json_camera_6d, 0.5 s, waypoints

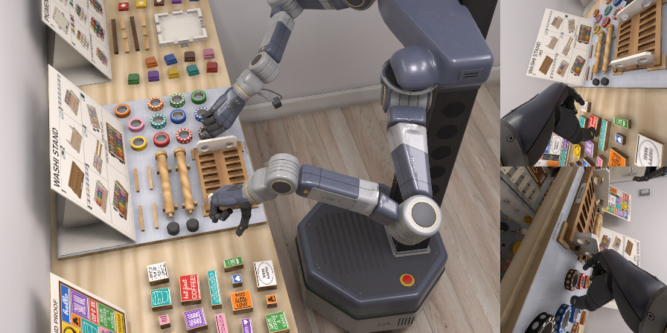R -120 -112 1961, -70 31 65, -24 75 -62, 40, tips 15 9 125, 15 85 125, 6 43 74, -10 40 66, -21 39 59. L -53 134 1604, -17 82 54, 83 41 -37, 34, tips 15 -13 124, 15 -80 126, 6 -44 74, -10 -40 66, -21 -39 60. Base. Camera 1476, -2 -64 -77
{"right": {"position": [-0.120, -0.112, 1.961], "rotation": [0.678, 0.584, 0.448, -0.236, 0.749, -0.619], "gripper": 0.040, "thumb": [0.015, 0.009, 0.125], "index": [0.015, 0.085, 0.125], "middle": [0.006, 0.043, 0.074], "ring": [-0.010, 0.040, 0.066], "little": [-0.021, 0.039, 0.059]}, "left": {"position": [-0.053, 0.134, 1.604], "rotation": [0.527, -0.386, 0.757, 0.832, 0.414, -0.368], "gripper": 0.034, "thumb": [0.015, -0.013, 0.124], "index": [0.015, -0.080, 0.126], "middle": [0.006, -0.044, 0.074], "ring": [-0.010, -0.040, 0.066], "little": [-0.021, -0.039, 0.060]}, "base": [0.000, 0.000, 0.000]}

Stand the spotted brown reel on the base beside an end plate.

{"right": {"position": [-0.122, -0.101, 1.974], "rotation": [0.673, 0.588, 0.448, -0.236, 0.745, -0.623], "gripper": 0.031, "thumb": [0.015, 0.016, 0.125], "index": [0.015, 0.077, 0.125], "middle": [0.006, 0.044, 0.074], "ring": [-0.010, 0.040, 0.066], "little": [-0.021, 0.039, 0.060]}, "left": {"position": [-0.053, 0.134, 1.604], "rotation": [0.527, -0.386, 0.757, 0.832, 0.414, -0.368], "gripper": 0.034, "thumb": [0.015, -0.013, 0.124], "index": [0.015, -0.081, 0.126], "middle": [0.006, -0.043, 0.074], "ring": [-0.010, -0.040, 0.066], "little": [-0.021, -0.039, 0.060]}, "base": [0.000, 0.000, 0.000]}
